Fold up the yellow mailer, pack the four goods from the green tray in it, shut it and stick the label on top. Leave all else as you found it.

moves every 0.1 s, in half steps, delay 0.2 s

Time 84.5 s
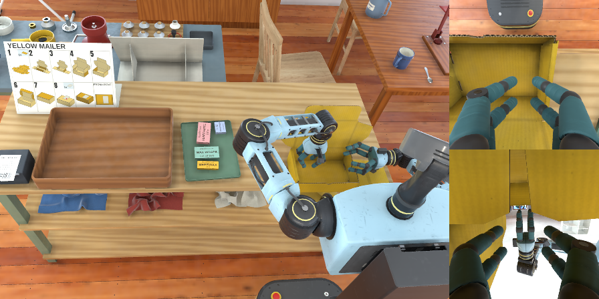C553 R647786463400504495505497400066t519458631i519541631m481540631r481461632e729771395 L608791460499600500400499494022t519520631i519481631m481481631r481519631e541717424

R586488478492502499500 L506608499
R587492472481504495500 L500600498
R576500465459510488500 L498572498
R563508459440516483500 L496546497
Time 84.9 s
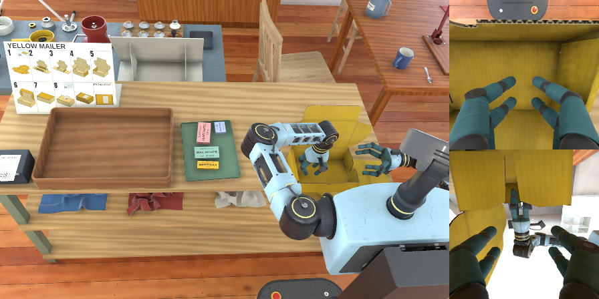C553 R660784460400504495504495400080t519452631i519548631m481548631r481453631e735767391 L612807461500600500400500494024t519520631i519480631m481480631r481520631e548725427

R549516453422520478500
R544520452415522475500
R541522454411522475500
R541522454409522472500
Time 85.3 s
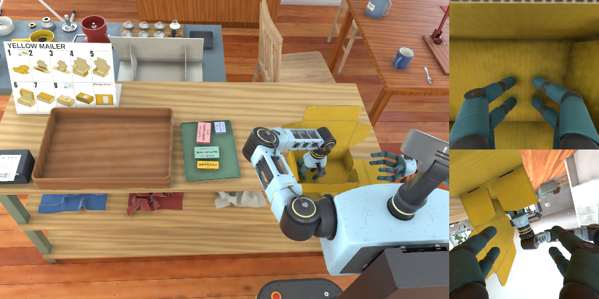C553 R671786453401514502492460408080t519452631i519548631m481548631r481452631e746756383 L612812461500600501400500494023t519520631i519480631m481480631r481520631e549729427

R541522454409524472500 L496516497t500501501
R541520454409524472500
R541520456413522475500
R538518459417520476500 Lt499501501
